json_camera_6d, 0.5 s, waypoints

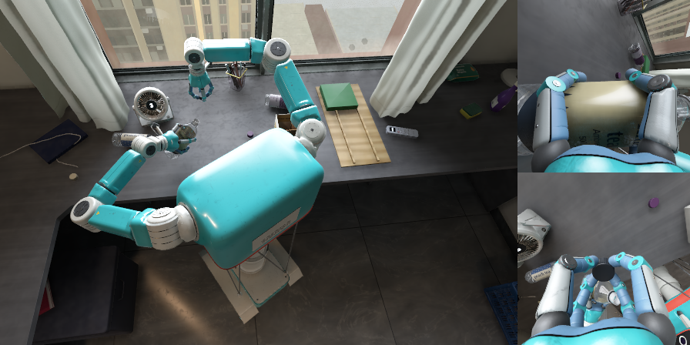R -233 -317 1201, -3 49 87, 35 82 -45, 24, tips 0 -19 122, 18 0 122, 0 18 122, -19 0 122. L -310 -148 1249, 52 -25 81, 1 -95 -30, 75, tips 0 47 123, 40 0 123, 0 -42 123, -43 0 123. Base. Camera 1930, 4 -50 -87
{"right": {"position": [-0.233, -0.317, 1.201], "rotation": [0.936, -0.289, 0.200, 0.350, 0.822, -0.449], "gripper": 0.024, "thumb": [0.000, -0.019, 0.122], "index": [0.018, 0.000, 0.122], "middle": [0.000, 0.018, 0.122], "ring": [-0.019, 0.000, 0.122]}, "left": {"position": [-0.310, -0.148, 1.249], "rotation": [-0.851, -0.172, 0.496, 0.015, -0.952, -0.305], "gripper": 0.075, "thumb": [0.000, 0.047, 0.123], "index": [0.040, 0.000, 0.123], "middle": [0.000, -0.042, 0.123], "ring": [-0.043, 0.000, 0.123]}, "base": [0.000, 0.000, 0.000]}

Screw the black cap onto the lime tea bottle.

{"right": {"position": [-0.269, -0.274, 1.097], "rotation": [0.566, -0.706, 0.425, 0.824, 0.507, -0.254], "gripper": 0.009, "thumb": [0.000, 0.003, 0.108], "index": [-0.013, 0.000, 0.101], "middle": [0.000, -0.014, 0.100], "ring": [0.013, 0.000, 0.100]}, "left": {"position": [-0.303, -0.175, 1.238], "rotation": [-0.666, -0.081, 0.742, -0.376, -0.823, -0.427], "gripper": 0.060, "thumb": [0.000, 0.033, 0.122], "index": [0.025, 0.007, 0.120], "middle": [-0.005, -0.029, 0.121], "ring": [-0.021, 0.007, 0.117]}, "base": [0.000, 0.000, 0.000]}
